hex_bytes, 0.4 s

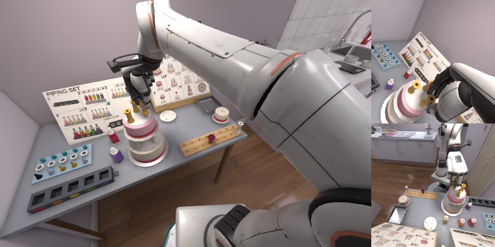R -164 328 436, 1 100 0, -70 0 72, 18, tips 21 48 176, 34 86 177, 8 88 177, -14 60 80, -31 60 72. Base. Camera 1459, 0 72 70, 100 0 0

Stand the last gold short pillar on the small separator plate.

8117FB82B8167EA800F99800800800800800800800800800800800800800800800800800800
